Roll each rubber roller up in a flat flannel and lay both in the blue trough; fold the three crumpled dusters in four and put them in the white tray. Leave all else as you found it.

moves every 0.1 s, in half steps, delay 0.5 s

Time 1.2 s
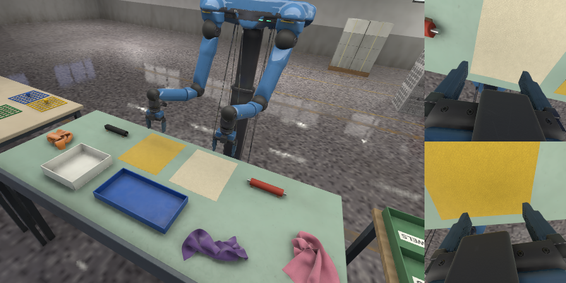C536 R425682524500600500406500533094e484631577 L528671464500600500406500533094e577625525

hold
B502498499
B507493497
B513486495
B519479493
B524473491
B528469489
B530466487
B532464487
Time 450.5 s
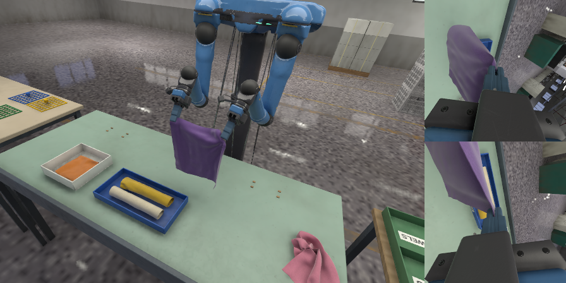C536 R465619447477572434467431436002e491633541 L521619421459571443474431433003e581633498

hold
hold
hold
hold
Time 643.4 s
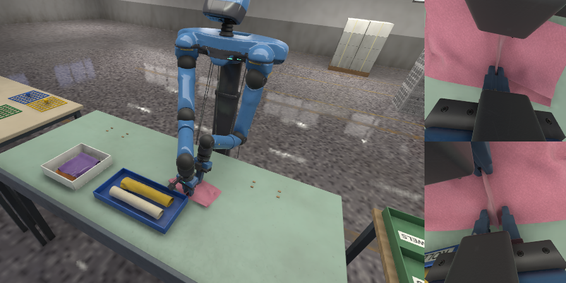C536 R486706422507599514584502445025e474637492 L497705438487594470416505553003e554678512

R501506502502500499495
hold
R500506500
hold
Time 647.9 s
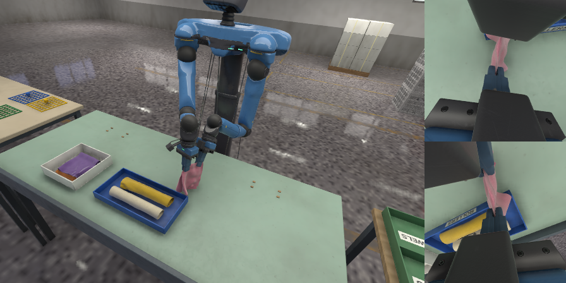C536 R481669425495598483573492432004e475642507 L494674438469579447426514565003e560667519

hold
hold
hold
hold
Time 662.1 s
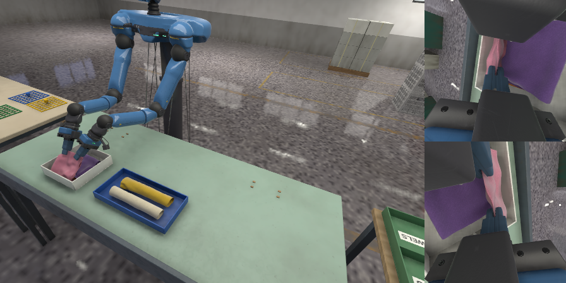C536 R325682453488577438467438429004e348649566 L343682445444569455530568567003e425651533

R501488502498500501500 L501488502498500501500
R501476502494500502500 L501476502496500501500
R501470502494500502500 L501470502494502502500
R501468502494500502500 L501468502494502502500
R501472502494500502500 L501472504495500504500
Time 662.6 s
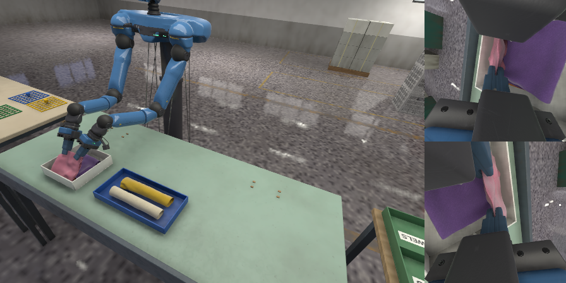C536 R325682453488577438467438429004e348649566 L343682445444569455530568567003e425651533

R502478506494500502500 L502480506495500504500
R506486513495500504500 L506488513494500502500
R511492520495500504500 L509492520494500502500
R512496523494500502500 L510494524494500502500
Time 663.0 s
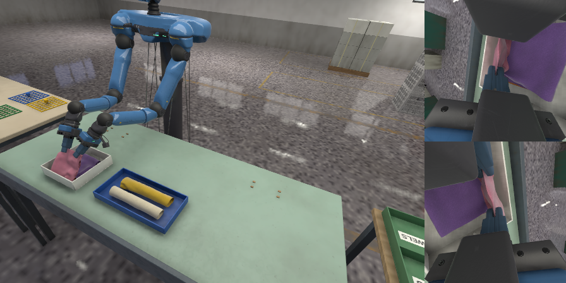C536 R325678453488576436467436431004e349650567 L343677445443568453530570565003e426652534

R510496524 L512496523496500501500
R507498515498500501500 L507498515
hold
hold
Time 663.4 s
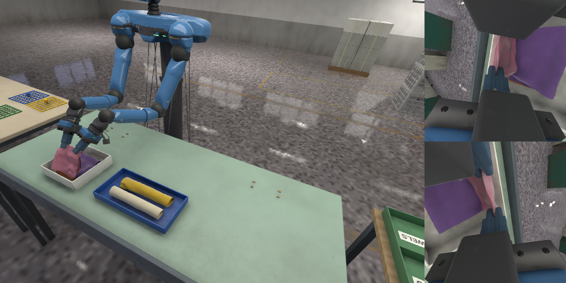C536 R325673454486573433469432433004e349651569 L343673447442565451529573562003e427653536

hold
hold
R501498502
R501496502
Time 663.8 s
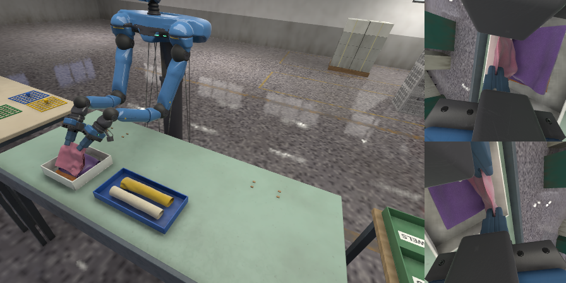C536 R328672459485571431470430435004e351655574 L345672451441563449528575560003e430656540

hold
hold
hold
hold
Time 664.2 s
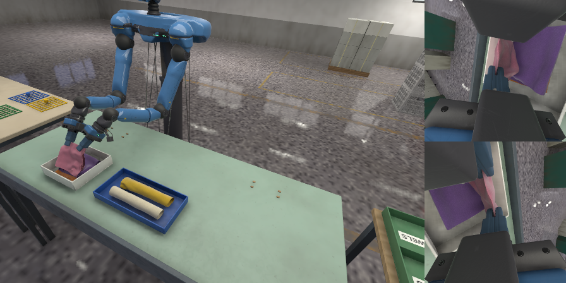C536 R328673459485571431470430435004e351655574 L345672451441563449528575560003e430656540

R499484496498500501500 L499486496498500501500
R495470491496500501500 L497470490497500503500
R494462487496502501500 L494462487497500503500
R493462485496502501500 L493462484496500501500
R492464482494500502500 L492464482494500502500
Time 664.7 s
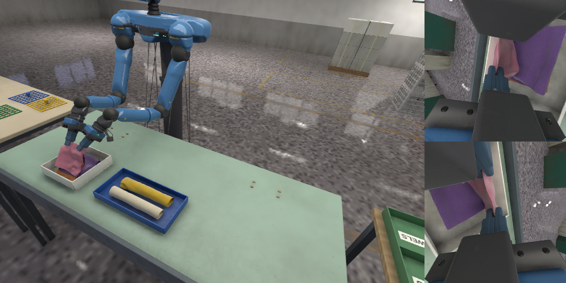C536 R328672459485571431470430435004e351655574 L345672451441563449528575560003e430656540

R489468478494500502500 L491468478494500502500
R487474473495500504500 L487474473494500502500
R482478464493500504500 L483478466492500502500
R479484456490500503500 L479484456493500504500
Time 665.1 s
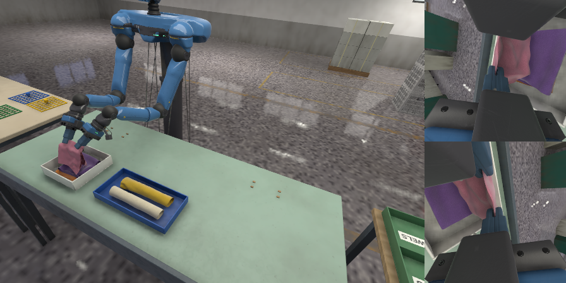C536 R327667457485569429470429437004e351653572 L345667449440561448527576559003e429655539

R478484451490500503500 L477486449493500504500
R475488449493500504500 L475488449492500502500
R476492451495500504500 L476492451492500502500
R478496452494500502500 L478496452495500504500
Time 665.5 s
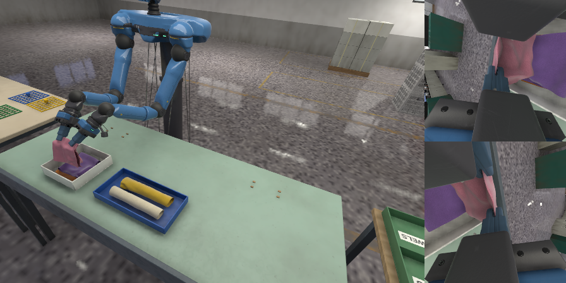C536 R324660452483566427471426439004e349650568 L342660444439558446526579556003e426652535

R481500454494500502500 L481500454495500504500
R479506456 L481504456
R481508460496500501500 L481508460496500501500
R486510469 L484510470
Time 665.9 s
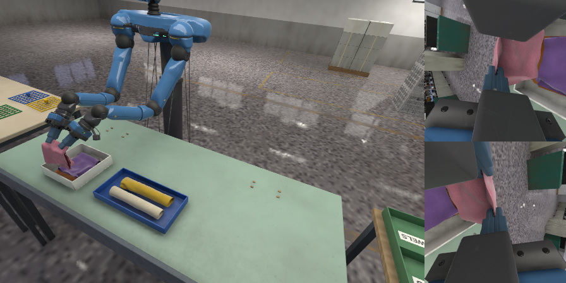C536 R319657441482561423473422444004e347645561 L337657433438554443524582552003e421646528

R491514480 L489514480
R496518493500500500500 L498520492
R501524502504500499500 L503524501504500499500
R504528505505500496500 L504528507508500498500
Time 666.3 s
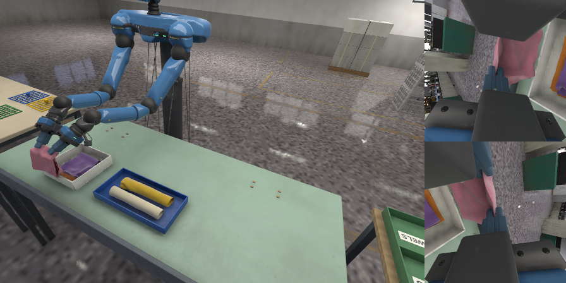C536 R314657430481559421474420446004e344637553 L332657423437550441522585549003e417638521

R504524505505500496500 L502526506505500496500
R501516504 L501516504503500497500
hold
hold
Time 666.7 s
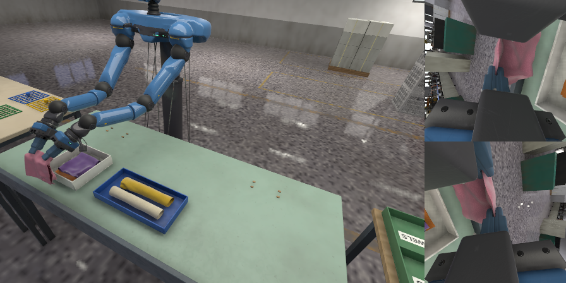C536 R312661425481558421475419447004e343632549 L330661418437550441522585548003e415633517

hold
hold
hold
L500500500
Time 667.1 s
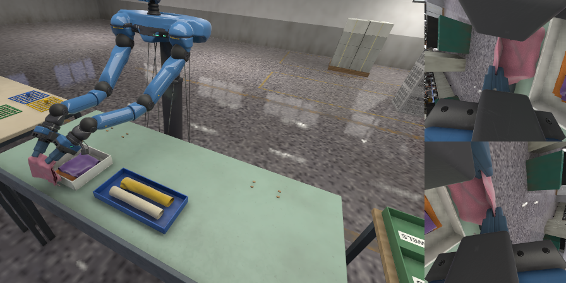C536 R313666426482561423473422444004e342632549 L330666419438553443524583551003e415633516

hold
hold
hold
hold
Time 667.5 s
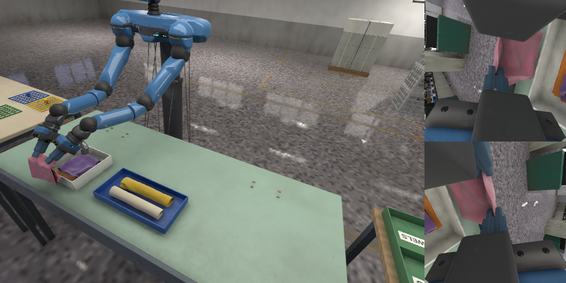C536 R313666426482561423473422444004e342632549 L330666419438554443524582551003e415633516

hold
hold
hold
hold
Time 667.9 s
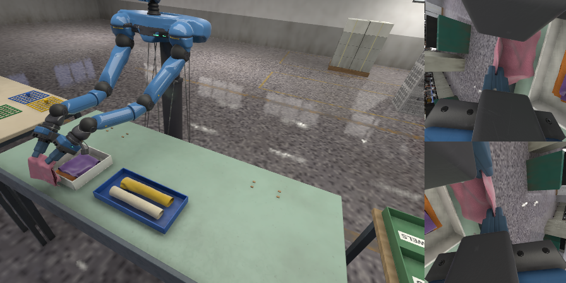C536 R313666426482561423473422444004e342632549 L330666419438554443524582551003e415632516

hold
hold
hold
hold
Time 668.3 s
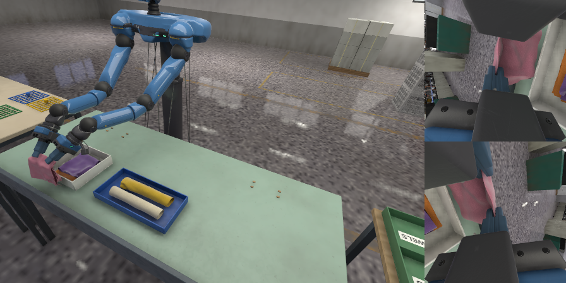C536 R313666426482561423473422444004e342632549 L330666419438554443524582551003e415632516

hold
hold
hold
hold
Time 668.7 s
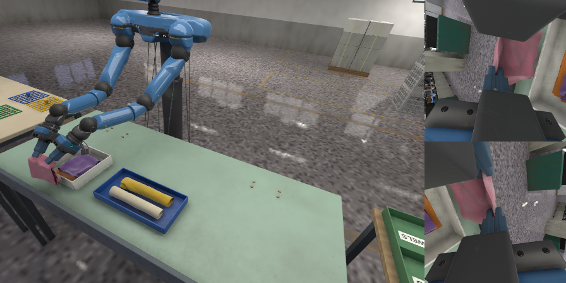C536 R313666426482561423473422444004e342632549 L330666419438554443524582551003e415632516

hold
hold
hold
R505504509504500499500 L506504511502500499500
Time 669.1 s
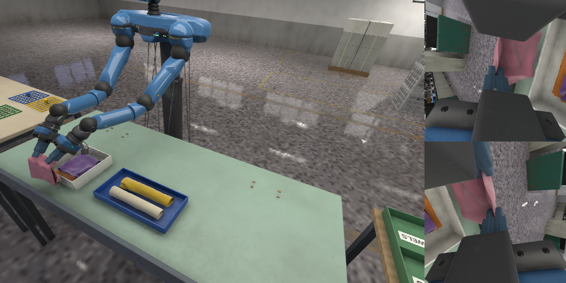C536 R313666426482561423473422444004e342632549 L330666419438554443524582551003e415633516

R509510520506500498500 L509510520506500498500
R513512527506500498500 L511512526506500498500
R514514529507500496500 L514512529505500496500
R514516529507500496500 L514516531507500496500
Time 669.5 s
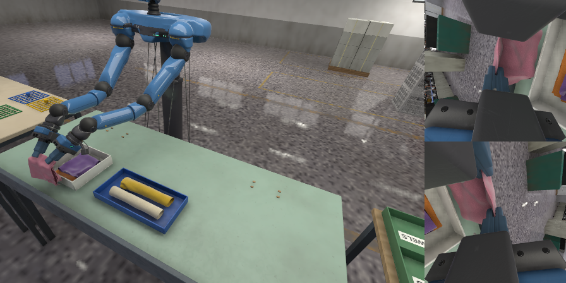C536 R313666426482561423473422444004e342632549 L330666419438554443524582551003e415633516

R514516529508500498500 L514516529508500498500
R514516529506500498500 L514516529506500498500
R514518529506500498500 L514518529506500498500
R514520531 L514518529505500496500
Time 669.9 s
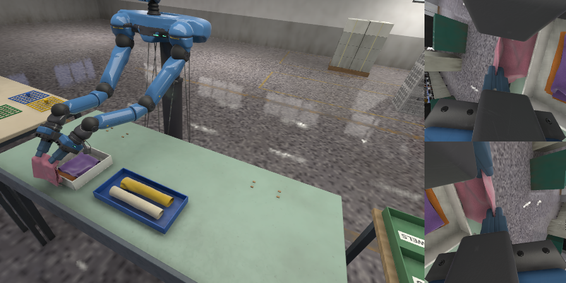C536 R314668430483564425472424441004e343635551 L332668422438556444525581554003e416636519

R514520531503500497500 L514518529503500497500
R514520529503500497500 L512520530504500499500
R512518525504500499500 L511520528504500499500
R512520525504500499500 L512520525504500499500
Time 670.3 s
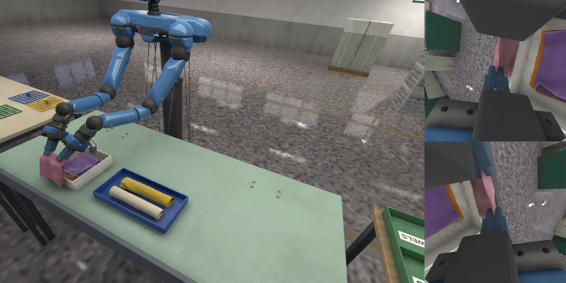C536 R317672436484568429470428437004e345640556 L335672429440560447526577558003e419641523

R512520525504500499500 L512520523504500499500
R512518523503500497500 L512520523
R511520522503500497500 L512518523504500499500
R508516518504500499500 L508516518
